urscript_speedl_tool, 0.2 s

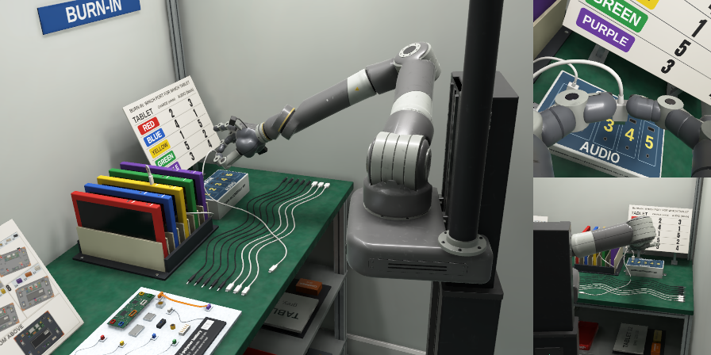R -194 658 1652, -82 46 35, 17 -39 91, 8, tips 0 -17 159, 30 95 176, 0 14 161, -30 95 176. Base. Camera 854, -2 41 91, 100 6 0

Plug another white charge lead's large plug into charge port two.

speedl(in_tool([-0.037, -0.040, 0.099, -0.15, 0.37, 0.54]), a=5)
rq_move(255)
set_thumb([0.000, 0.000, 0.000])
set_index([0.000, 0.000, 0.000])
set_middle([0.000, 0.000, 0.000])
set_ring([0.000, 0.000, 0.000])
set_base([0.000, 0.000, 0.00])
